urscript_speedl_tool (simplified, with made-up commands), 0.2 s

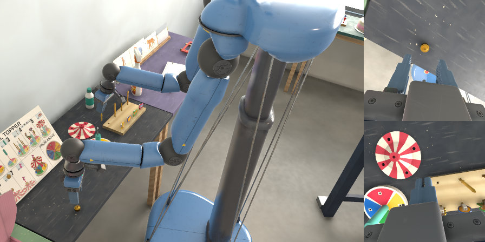R -247 1032 1325, -24 97 10, 39 0 92, 3. L -250 1049 845, -2 100 3, 0 -3 100, 46. Base. Camera 1141, 7 62 78, 99 -12 0

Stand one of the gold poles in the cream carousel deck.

right: speedl(in_tool([0.099, -0.192, -0.022, 0.00, 0.00, 0.00]), a=5)
right: rq_move(255)
left: speedl(in_tool([0.000, 0.000, 0.000, 0.00, 0.00, 0.00]), a=5)
left: rq_move(131)
set_base([0.000, 0.000, 0.00])
